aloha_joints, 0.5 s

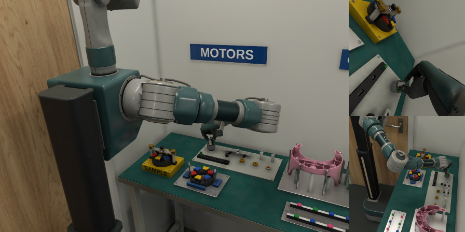R joints 65 44 -90 81 111 -33 -82, 598 -100 66, 37 7 -93, -1 100 8, 1, tips 15 35 124, 16 57 125, 7 45 63, -10 42 56, -22 42 51. Torso joints 771. Base. Camera -541 -541 737, 80 44 -41, 46 -89 -7
[1.136, 0.777, -1.566, 1.410, 1.943, -0.581, -1.440, 0.01, 0.015, 0.035, 0.124, 0.016, 0.057, 0.125, 0.007, 0.045, 0.063, -0.010, 0.042, 0.056, -0.022, 0.042, 0.051, 0.771, 0.000, 0.000, 0.000]

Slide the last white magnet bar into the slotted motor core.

[1.111, 0.762, -1.551, 1.380, 1.955, -0.584, -1.478, 0.00, 0.017, 0.047, 0.121, 0.018, 0.045, 0.121, 0.007, 0.045, 0.063, -0.011, 0.041, 0.057, -0.022, 0.042, 0.051, 0.771, 0.000, 0.000, 0.000]
